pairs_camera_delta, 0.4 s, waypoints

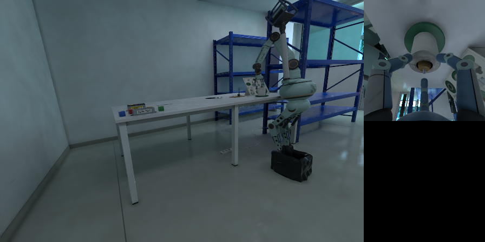R 1010 -455 1950, 36 87 34, 0 -36 93, 66, tips 0 -37 147, 32 18 147, -43 24 145. Base. Camera 947, -7 -97 -22

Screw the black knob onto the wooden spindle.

position x=-14 y=-28 z=+0 rotation rx=-1.7 ry=-4.3 rz=-0.9 grip=-9 thumb thumb_x=+0 thumb_y=+0 thumb_z=+0 index index_x=+0 index_y=+0 index_z=+0 middle middle_x=+11 middle_y=-6 middle_z=+1 | base forward=+0 left=+0 turn_left=+0.0
